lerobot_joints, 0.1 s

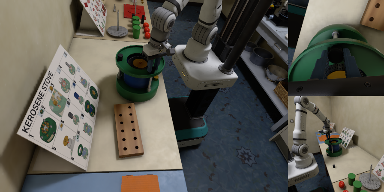R joints -33 13 115 0 52 104, 428 242 206, 1 0 -100, 94 33 1, 24. Torso joints 474. Base. Camera 683 846 722, -25 -63 -73, -96 23 13
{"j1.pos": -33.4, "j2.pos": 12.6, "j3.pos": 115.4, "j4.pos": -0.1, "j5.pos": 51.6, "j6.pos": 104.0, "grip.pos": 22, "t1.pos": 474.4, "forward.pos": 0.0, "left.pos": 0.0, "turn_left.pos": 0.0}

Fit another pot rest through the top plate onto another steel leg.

{"j1.pos": -33.4, "j2.pos": 12.6, "j3.pos": 115.4, "j4.pos": -0.1, "j5.pos": 51.7, "j6.pos": 104.1, "grip.pos": 32, "t1.pos": 474.3, "forward.pos": 0.0, "left.pos": 0.0, "turn_left.pos": 0.0}
